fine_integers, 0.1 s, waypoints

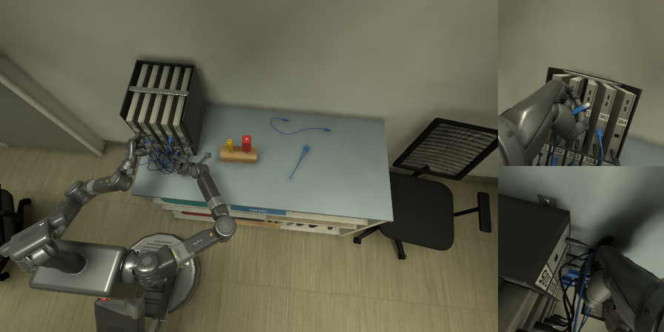R 596 -137 60, 46 89 7, -6 11 -99, 0, tips 16 38 105, 19 53 107, 7 45 63, -10 43 56, -22 42 51. L 585 -96 271, 71 -59 -39, -70 -50 -51, 2, tips 17 -34 107, 19 -56 107, 6 -46 62, -10 -43 55, -22 -42 51. Base. Camera 97 -587 1354, 35 3 -93, 11 -99 1
59553,-13717,5986,-14425,4358,-2959,0,1643,3772,10546,1909,5283,10700,670,4481,6274,-992,4339,5574,-2179,4166,5082,58461,-9612,27099,20563,-15340,17054,184,1704,-3392,10717,1871,-5592,10678,628,-4561,6198,-994,-4327,5547,-2175,-4164,5063,0,0,0

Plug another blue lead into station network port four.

60171,-13852,6186,-14412,4115,-3037,0,1947,4807,10031,2114,4386,10129,669,4436,6300,-1003,4366,5554,-2141,4166,5082,58400,-9554,27122,20522,-15468,17115,0,1678,-3926,10514,1971,-4948,10277,629,-4564,6191,-1018,-4273,5587,-2064,-3989,5230,-40,1,-3
